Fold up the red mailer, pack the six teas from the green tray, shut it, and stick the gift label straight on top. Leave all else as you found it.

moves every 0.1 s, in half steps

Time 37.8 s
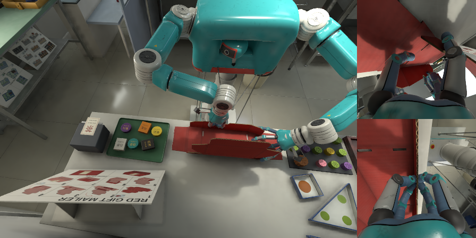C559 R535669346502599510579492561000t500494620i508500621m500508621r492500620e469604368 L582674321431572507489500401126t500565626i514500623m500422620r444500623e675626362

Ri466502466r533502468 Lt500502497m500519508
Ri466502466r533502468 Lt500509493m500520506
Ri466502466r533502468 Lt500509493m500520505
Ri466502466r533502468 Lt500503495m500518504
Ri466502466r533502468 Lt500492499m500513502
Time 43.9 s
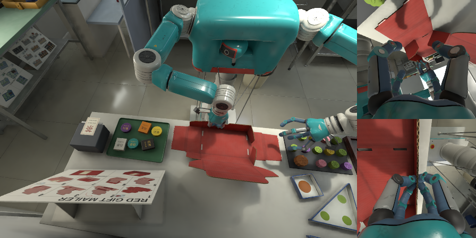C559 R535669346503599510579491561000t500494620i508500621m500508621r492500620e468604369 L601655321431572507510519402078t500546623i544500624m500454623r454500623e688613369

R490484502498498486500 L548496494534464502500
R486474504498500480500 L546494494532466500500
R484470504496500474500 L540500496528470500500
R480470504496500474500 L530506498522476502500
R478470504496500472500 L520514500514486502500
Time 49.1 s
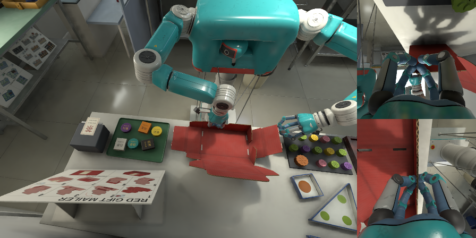C559 R535669346501599510579493561000t500494620i508500621m500508621r492500620e469604368 L602664334427568505540548421001t500509614i505500612m500494612r494500612e696613377

L506464584500500488500t500516509i520500511m500481511r481500511
L470456570500500482500
L438452550500500474500i520500510m500481510
L414454528502502468500r489500504
L402456514502500466500e394464398
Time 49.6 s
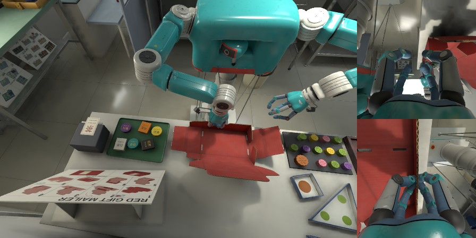C559 R535669346501600510579493561000t500494620i508500621m500508621r492500620e469604368 L592653351442581505548539421034t500524623i523500623m500476623r477500623e691602371

L404472498502498466500
L412490484500498466500m500501500
L422512470502500468500m500501500
L430528462502500470500
L440536466500500474500
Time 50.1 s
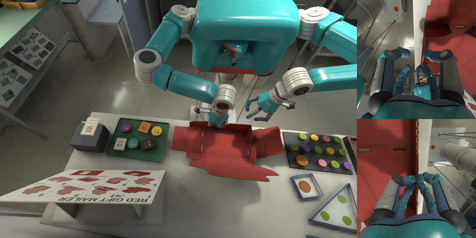C559 R535669346501599510579493561000t500494620i508500621m500508621r492500620e469604368 L569653345469595506558524422036t500525623i525500623m500476623r475500623e658597351

L450536474498500478500
L464530486500500488500
L478522498500500496500
L492512502
hold
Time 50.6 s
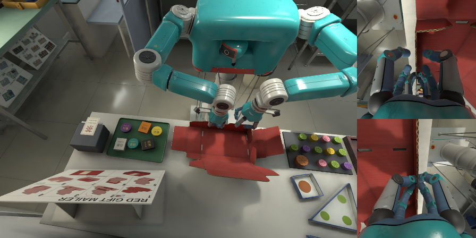C559 R535669346501599510579493561000t500494620i508500621m500508621r492500620e469604368 L561661342480598506560517422035t500525623i525500623m500476623r475500623e643599348

hold
hold
L502504502t500496500i495500500m500505500r505500500
L502512500
L502522500t500496500m500505500r505500500
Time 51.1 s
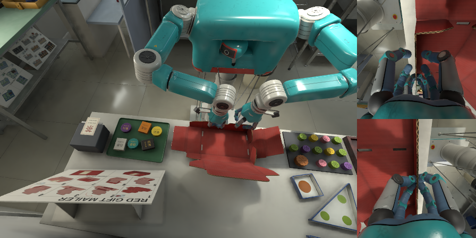C559 R535669346501599510579493561000t500494620i508500621m500508621r492500620e469604368 L561663342479598506560517422029t500521623i522500623m500479623r478500623e644600348

L500528500t500496500i495500500m500505500r505500500
L500528500t500496500i495500500m500505500r505500500
L500524500t500496500i495500500m500505500r505500500
L502514500t500496500i495500500m500506500r506500500
L502504500t500496500i495500500m500506500r506500500
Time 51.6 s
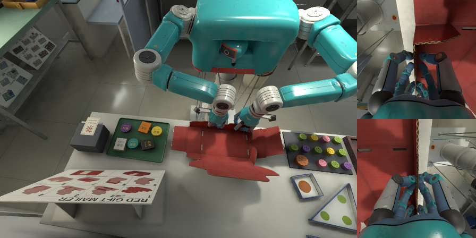C559 R535669346501599510579493561000t500494620i508500621m500508621r492500620e469604368 L561669342479598506560517422017t500516623i515500623m500485624r485500624e643604348

Lt500496500i495500500m500506500r506500500
L500498500t500496500i495500499m500501499r506500499
Lt500496501i499500500r506500500
Lt500496501r506500500
Lt500495500r505500500
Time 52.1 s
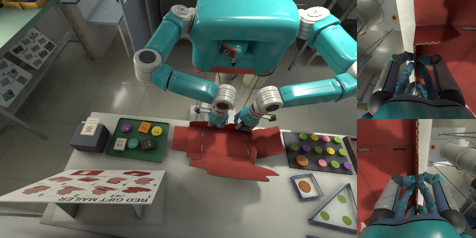C559 R535669346501599510579493561000t500494620i508500621m500508621r492500620e469604368 L561670342479598506560517422011t500510624i513500624m500486623r493500624e643604348

Lt500494499r505500499
Lt500494499r502500499
Lt500497498i495500498m500504498r505500497
R502506502500498500500t500519486i472501477m500471475r527501478 Lt500491494i485500492m500514493r515500491
R502504504498498500500t500507496i489500494m500488493r510500494 Lt500481486i472500481m500527482r529500478
R500504504496498500500t500499500i501500500m500501500r499500500 L500498500t500473478i463500467m500536469r538500463
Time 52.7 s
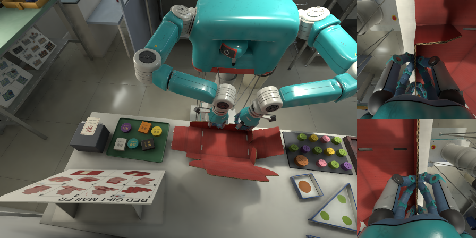C559 R535669346501600508579494561001t500494621i508500621m500508621r492500620e469604368 L561670342480598506560517422003t500506622i510500622m500490622r495500623e643604348

R500500506492500500500t500498500i502500500m500502500r498500500 L500500500t500477482i468500474m500531475r535500468
R500496506488500502500t500497500i503500500m500503500r497500500 L500500502t500478483i471500476m500529477r534500469
R500496504490500502500t500497500i504500500m500504500r496500500 L500502502t500480484i473500478m500527479r532500472
R500494504492500500500t500485501i514500501m500515501r485500502 L500504502500500498500i473500479
R500488504t500472501i526500501m500524501r472500502 Lt500477482i470500475m500530475r535500467
